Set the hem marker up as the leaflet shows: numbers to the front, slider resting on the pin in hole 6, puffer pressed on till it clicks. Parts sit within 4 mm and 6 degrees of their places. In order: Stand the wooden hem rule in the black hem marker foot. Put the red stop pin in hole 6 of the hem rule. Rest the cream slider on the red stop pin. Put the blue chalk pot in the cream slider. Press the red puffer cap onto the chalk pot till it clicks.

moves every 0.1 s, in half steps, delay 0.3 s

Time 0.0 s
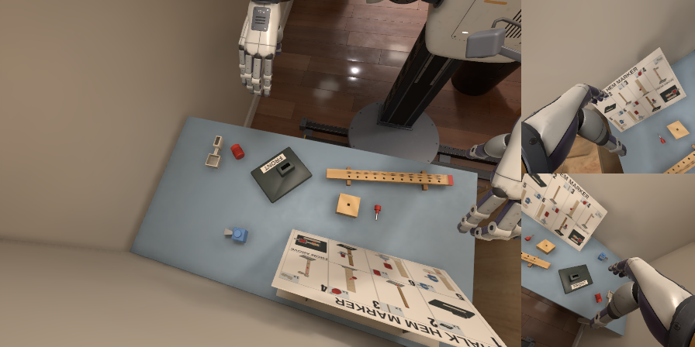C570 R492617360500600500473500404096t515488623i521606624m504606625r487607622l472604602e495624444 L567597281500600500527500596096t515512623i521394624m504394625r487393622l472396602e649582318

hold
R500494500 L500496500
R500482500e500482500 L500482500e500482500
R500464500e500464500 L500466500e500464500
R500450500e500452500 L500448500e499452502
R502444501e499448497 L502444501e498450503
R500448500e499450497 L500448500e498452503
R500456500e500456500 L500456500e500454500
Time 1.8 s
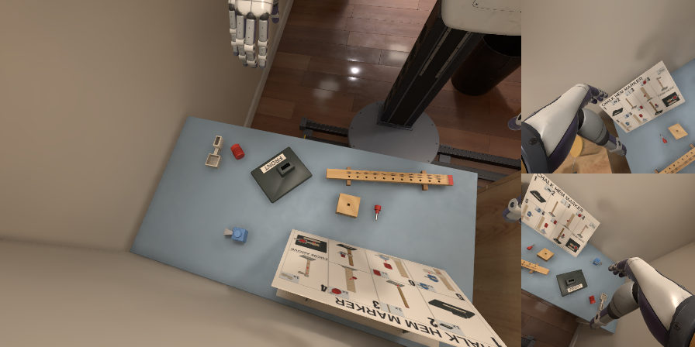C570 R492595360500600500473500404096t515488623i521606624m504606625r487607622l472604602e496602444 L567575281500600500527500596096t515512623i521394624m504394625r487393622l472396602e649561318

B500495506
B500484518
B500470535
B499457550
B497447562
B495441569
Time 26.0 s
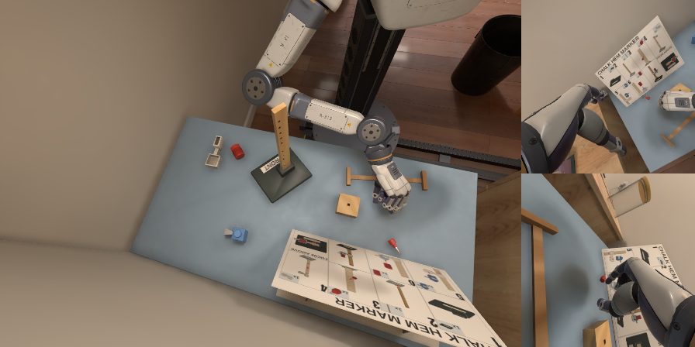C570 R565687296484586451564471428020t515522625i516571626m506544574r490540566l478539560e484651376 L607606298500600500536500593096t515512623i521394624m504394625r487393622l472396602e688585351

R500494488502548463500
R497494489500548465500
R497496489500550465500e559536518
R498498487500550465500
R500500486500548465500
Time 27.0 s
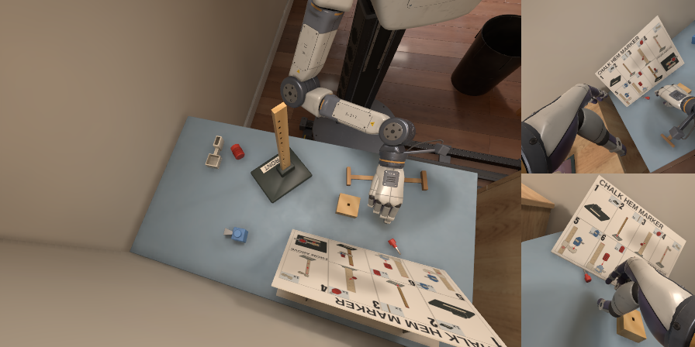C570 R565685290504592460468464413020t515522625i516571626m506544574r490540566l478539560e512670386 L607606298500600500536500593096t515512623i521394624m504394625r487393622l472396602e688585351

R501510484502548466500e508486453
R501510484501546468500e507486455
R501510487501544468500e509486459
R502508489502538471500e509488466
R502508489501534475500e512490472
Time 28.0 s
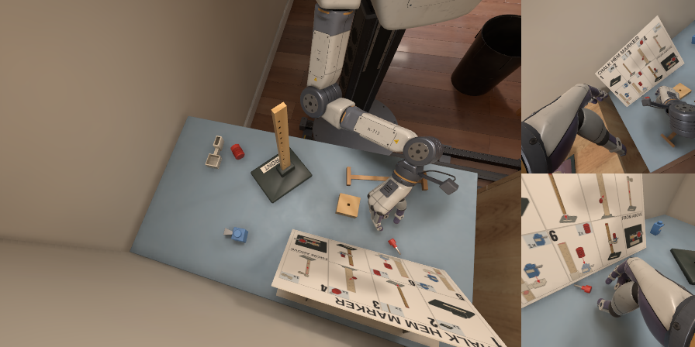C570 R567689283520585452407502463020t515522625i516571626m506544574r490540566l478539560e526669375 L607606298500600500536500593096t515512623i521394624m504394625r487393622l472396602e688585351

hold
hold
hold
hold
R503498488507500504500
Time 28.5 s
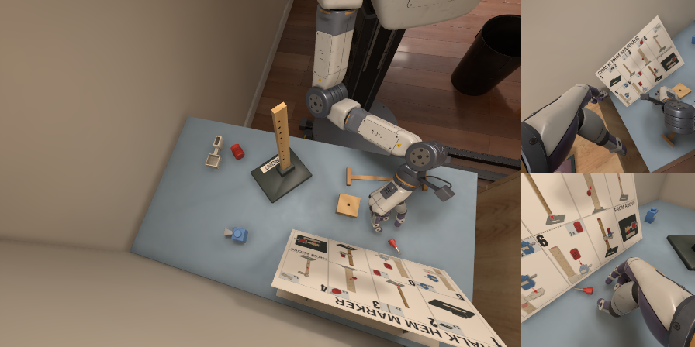C570 R567690282522584450404510474020t515522625i516571626m506544574r490540566l478539560e530669375 L607606298500600500536500593096t515512623i521394624m504394625r487393622l472396602e688585351

R507498474512500507500
R510496464516500508500
R511496462518500509500
R509496466516500508500
R507496474513500506500
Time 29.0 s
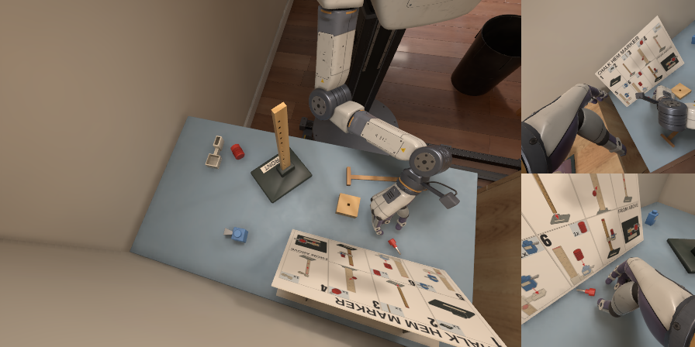C570 R567690279520587455404508474020t515522625i516571626m506544574r490540566l478539560e532667372 L607606298500600500536500593096t515512623i521394624m504394625r487393622l472396602e688585351

R504498486
hold
hold
hold
hold
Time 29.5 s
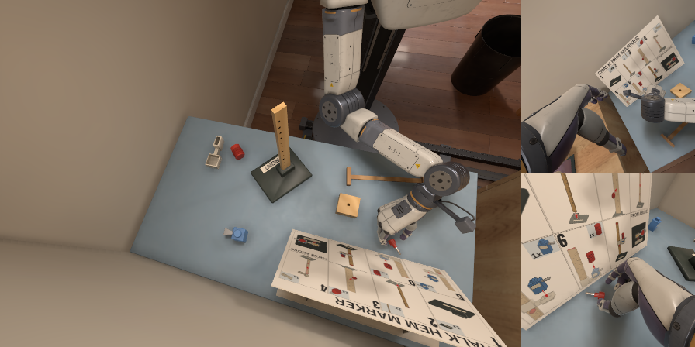C570 R569690273516592464403507475020t515522625i516571626m506544574r490540566l478539560e538662362 L607606298500600500536500593096t515512623i521394624m504394625r487393622l472396602e688585351

R501514498502498501500
R502526497
R505532496
R505528496500498500500t500507500i500494500
R502522497
R501516498i500494500
R501510498t500505500i500494500
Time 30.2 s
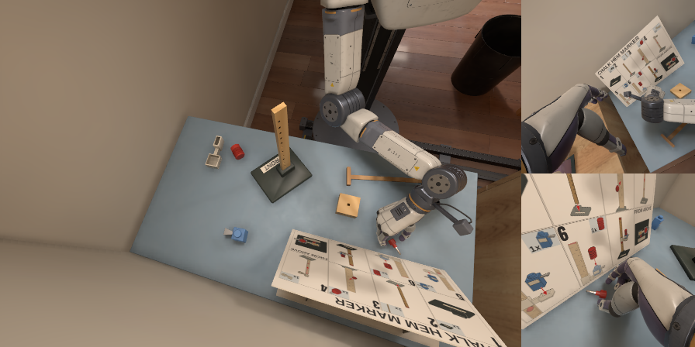C570 R570694272516592465404506474020t515522625i516571626m506544574r490540566l478539560e539662363 L607606298500600500536500593096t515512623i521394624m504394625r487393622l472396602e688585351

Rt500505500i500494500
Ri500493500
Rt500505500i501492500
Rt500507498i501491497m500500499l501500499
Rt501518493i503481492m500500497r500500497l501501498
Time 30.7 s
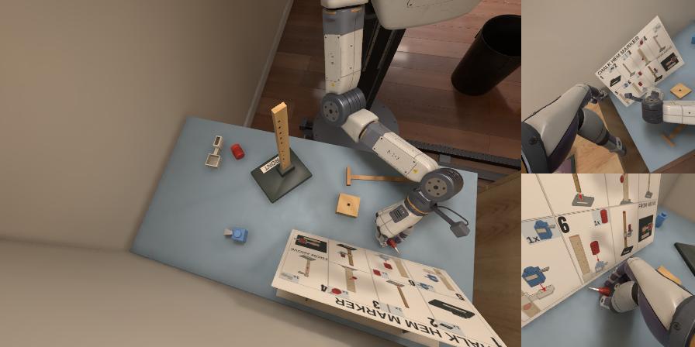C570 R570697272516592465404506474007t515531625i516563626m506544574r490540566l478539560e540662363 L607606298500600500536500593096t515512623i521394624m504394625r487393622l472396602e688585351

Rt503528488i505472486l501500497
R500502500i505475488m500500497l501500497
Rt502523491i504479491m500500497r500500497l501500497
Rt502525490i504476489m500500497
Rt501518494i503483494m500500497r500500497l500500498
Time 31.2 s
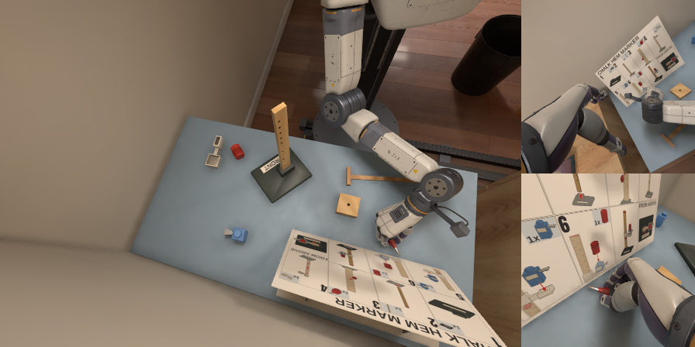C570 R570697272516592465404506473004t515533624i516559625m506544572r490540564l479539558e540662363 L607606298500600500536500593096t515512623i521394624m504394625r487393622l472396602e688585351

R498492503t501513496i500487495m500500497r500501497l500500498
R495476509499500497500m500500497l500500498e486502500
R489462521500500493500m500500497r500501497l500501498
R480456540500500488500m500500497r500501497l500501498
R468456563502500482500
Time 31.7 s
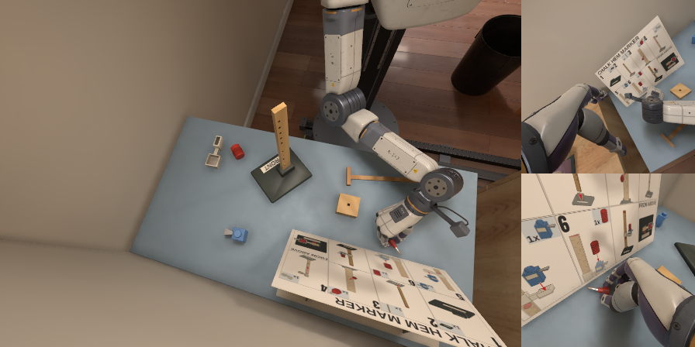C570 R570697272516592465404506473004t515533624i517560626m506544568r490540560l479539554e539662363 L607606298500600500536500593096t515512623i521394624m504394625r487393622l472396602e688585351

R457458584502500478500t502517494i503484494m500501498r500501498l500501499
R450464600502498473500t502520493i503481493m500501498r500501499l500501499e437532579
R446470606502498471500t503522491i504478491e434530588
R440478604501498472500t503525490i505476489r500501499e433524597
R436486604500498474500t503527488i505473487e435518608
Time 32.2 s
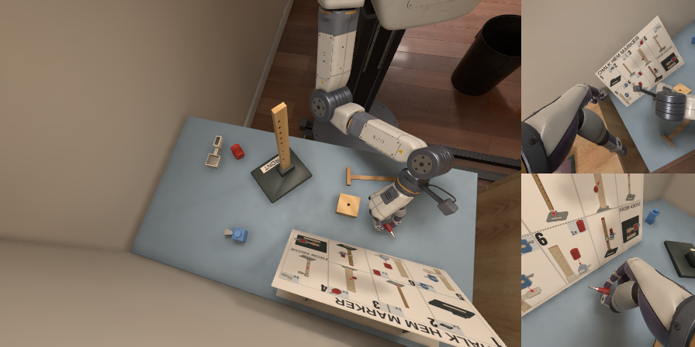C570 R564687284527590465405518474004t515533624i516560625m506544564r490542557l478540552e531667371 L607606298500600500536500593096t515512623i521394624m504394625r487393622l472396602e688585351

R431496601498498477500t503528488i505472487e434510619
R426506600497498479500e430498633
R420512594496498483500i505472487
R418518590494496487500t502521492i502479491l500501500
R415520584493496489500t502513496i501487496
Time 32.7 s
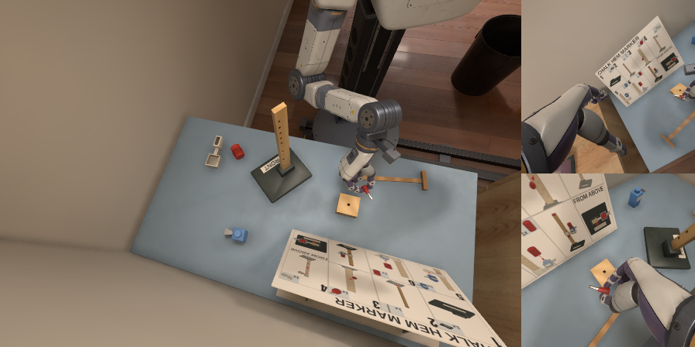C570 R550681310547581466412539472004t516534624i516560625m506545563r490543556l478541551e514673397 L607606298500600500536500593096t515512623i521394624m504394625r487393622l472396602e689585351

R410520581495496490500
R404510572498494492500e439426622
R399498564501492494500t501513496e436418599
R396480551507490497500
R394462538512488500500
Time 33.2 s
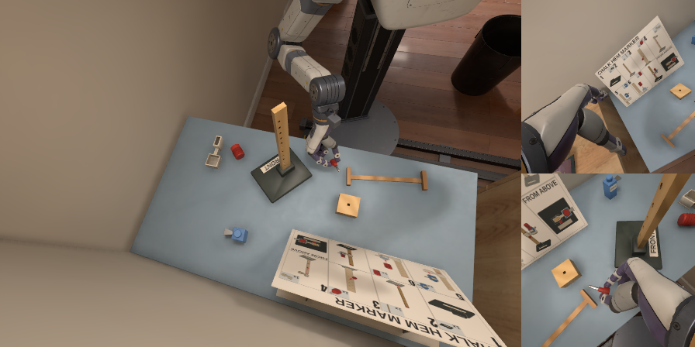C570 R530685332558573464419548467004t516533624i515560626m506545562r490543556l478542551e498664433 L607606298500600500536500593096t515512623i521394624m504394625r487393622l472396602e689585351

R397446521517486503500
R403434508521486504500
R411430496523486505500t501516495i503483494
R426434490523486505500t501519493i503480492
R444442484518488504500t502522492i504478491
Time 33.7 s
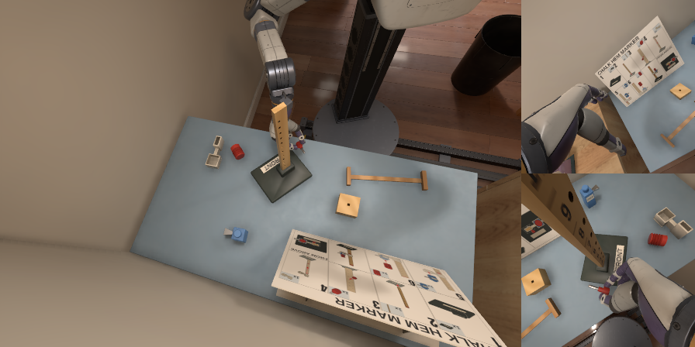C570 R504679344562574474423552463004t516533624i516560626m506545562r490543556l478542551e481645447 L607606298500600500536500593096t515512623i521394624m504394625r487393622l472396602e689585351

R462454479514490504500t502520493i504480492e451458446
R480470476510494504500t500513496i502487496
R495482474506496501500i500487495
R503492480503498502500t501513496
Ri502486495
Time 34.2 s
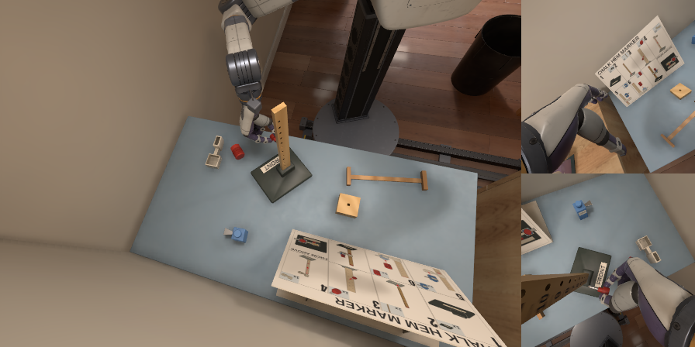C570 R487663342561579493425555464004t516533624i518560626m506545562r490543556l478542551e465634435 L607606298500600500536500593096t515512623i521394624m504394625r487393622l472396602e688585351

R501500498
hold
hold
hold
hold
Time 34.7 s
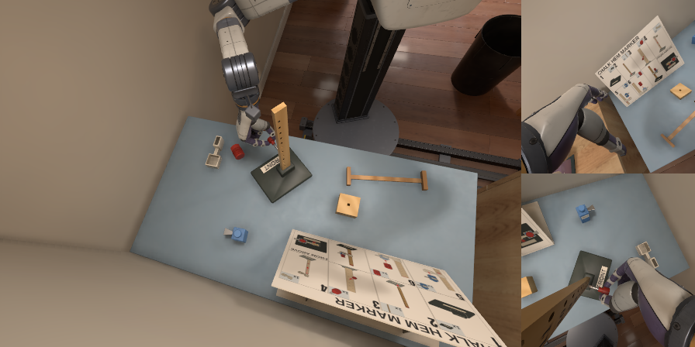C570 R487661339560580497425555464004t516533624i516560626m506545562r490543556l478542551e462630429 L607606298500600500536500593096t515512623i521394624m504394625r487393622l472396602e688585351

hold
R501500498498496499500
R504500493496492495500
R506500490496490495500
R507500488497492498500
R507500488
R506500490
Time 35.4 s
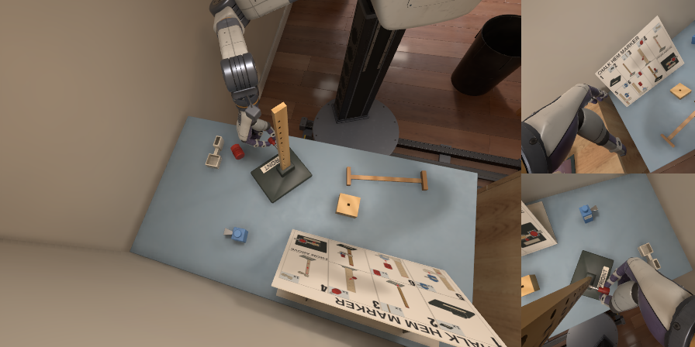C570 R487661338561579498427556461004t516533624i516560626m506545562r490543556l478542551e462631429 L607606298500600500536500593096t515512623i521394624m504394625r487393622l472396602e688585351

R506500490
hold
Rt503517494i503483493
R500500500t504520493i504479492
hold
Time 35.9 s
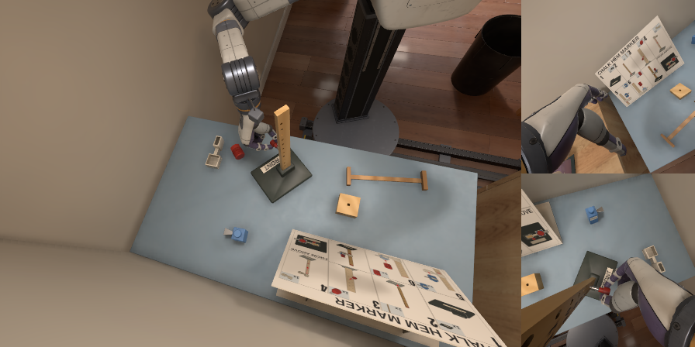C570 R489661336561579499428556459004t514533624i515560626m506545562r490543556l478542551e461630426 L607606298500600500536500593096t515512623i521394624m504394625r487393622l472396602e688585351

hold
R503500499
hold
hold
R496498510t504522491i502476490
